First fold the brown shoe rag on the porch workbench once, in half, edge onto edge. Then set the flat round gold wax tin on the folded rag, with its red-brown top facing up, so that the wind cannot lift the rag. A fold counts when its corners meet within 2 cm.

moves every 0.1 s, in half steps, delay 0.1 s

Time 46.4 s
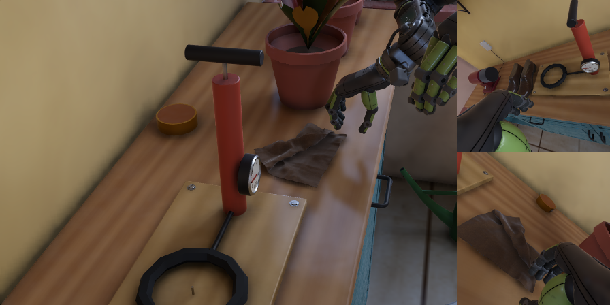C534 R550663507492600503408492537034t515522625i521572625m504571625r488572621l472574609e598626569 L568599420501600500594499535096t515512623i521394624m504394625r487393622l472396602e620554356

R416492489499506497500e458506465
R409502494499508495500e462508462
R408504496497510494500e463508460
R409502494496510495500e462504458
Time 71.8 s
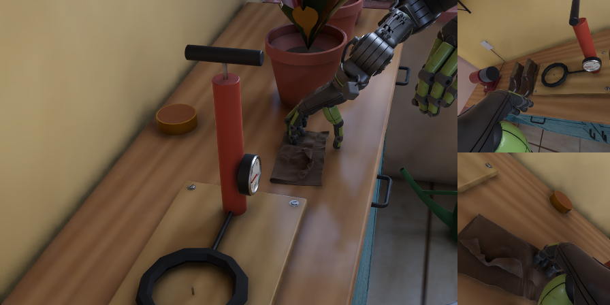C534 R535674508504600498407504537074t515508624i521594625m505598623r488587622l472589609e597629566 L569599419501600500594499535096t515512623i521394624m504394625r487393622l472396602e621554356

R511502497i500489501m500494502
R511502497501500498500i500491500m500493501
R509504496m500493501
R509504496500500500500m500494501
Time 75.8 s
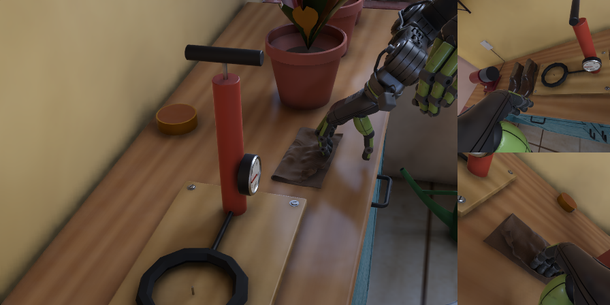C534 R548672495503600499407504537063t515508624i521586625m504586626r488587622l472589609e597636558 L569599419501600500594499535096t515512623i521394624m504394625r487393622l472396602e621554356

R514498529
R514496531
R515498530
R516498528
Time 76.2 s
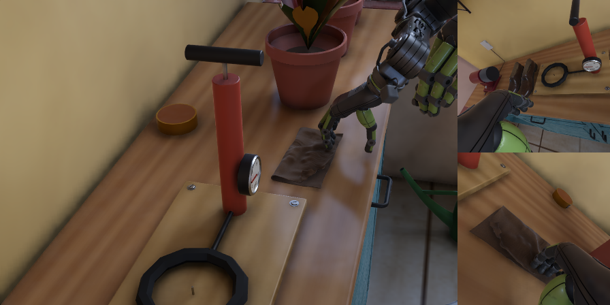C534 R551672502503600499407504537063t515508624i521586625m504586626r488587622l472589609e600632565 L569599419501600500594499535096t515512623i521394624m504394625r487393622l472396602e621554356

R516498525
R519498520
R518498517
R517498514
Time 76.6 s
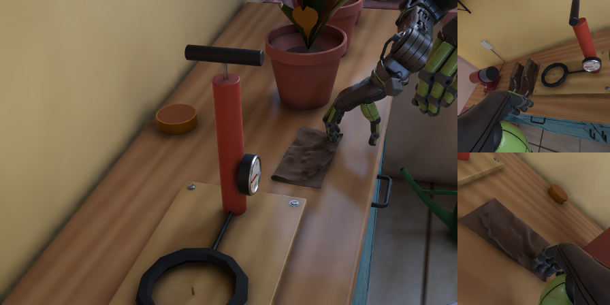C534 R554673508503600499407503537063t515508624i521586625m504586626r488587622l472589609e604628571 L569599419501600500594499535096t515512623i521394624m504394625r487393622l472396602e621554356

hold
hold
R503496499
hold
R503496499
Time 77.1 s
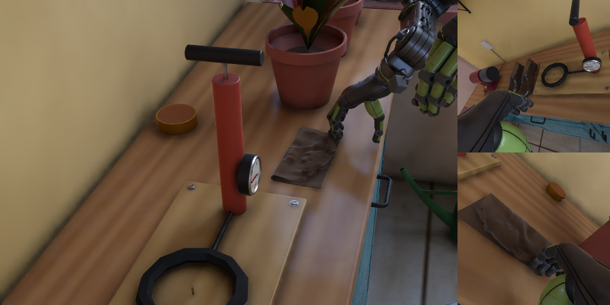C534 R556672510503600499407504537063t515508624i521586625m504586626r488587622l472589609e605626573 L568599419501600500594499535096t515512623i521394624m504394625r487393622l472396602e621554356

R502482497e489496499
R499468490e482498492
R479472472502500501500
R460482454
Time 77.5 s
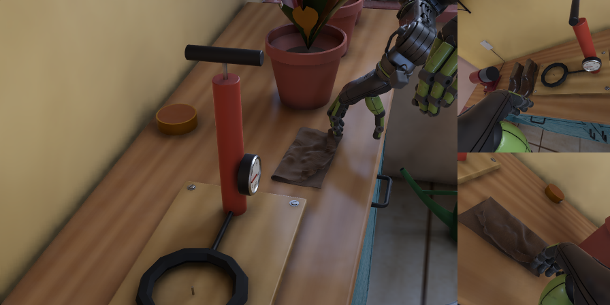C534 R556669509503600499407503537063t515508624i521586625m504586626r488587622l472589609e603625573 L569599420501600500594499535096t515512623i521394624m504394625r487393622l472396602e621554356

R447490440
R442494437
R440494436499500502500
R443494438
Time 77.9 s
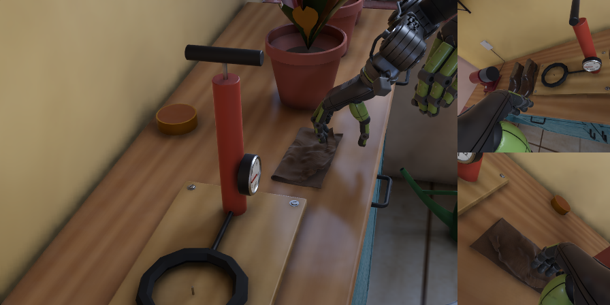C534 R543667495503600499407503537063t515508624i521586625m504586626r488587622l472589609e592635554 L568599419501600500594499535096t515512623i521394624m504394625r487393622l472396602e621554356

R451502444e461508439
R461512455
R477522471
R494528483
